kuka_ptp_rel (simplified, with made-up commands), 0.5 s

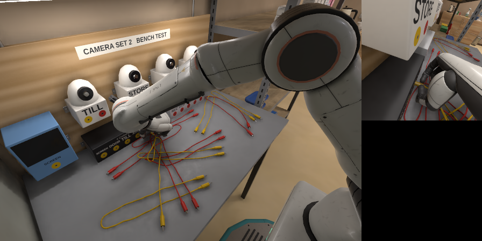R joints -22 39 88 149 -71 -11, 736 94 822, 37 -1 -93, 0 -100 1, 0, tips 22 51 156, 26 80 158, 9 64 89, -14 61 79, -32 60 72. Torso joints 438. Base. Camera 240 401 1344, 55 -55 -63, -71 -71 0

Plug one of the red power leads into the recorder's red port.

PTP_REL {A1 3.81, A2 -5.84, A3 6.59, A4 1.25, A5 -3.90, A6 10.36}
GRIP(27.9)
SET_thumb({thumb_x 0.1, thumb_y -20.5, thumb_z 0.7})
SET_index({index_x -2.9, index_y 20.1, index_z -1.9})
SET_middle({middle_x -1.0, middle_y -1.1, middle_z 12.8})
SET_ring({ring_x 0.3, ring_y -3.3, ring_z 10.9})
SET_little({little_x 0.3, little_y -2.5, little_z 7.4})
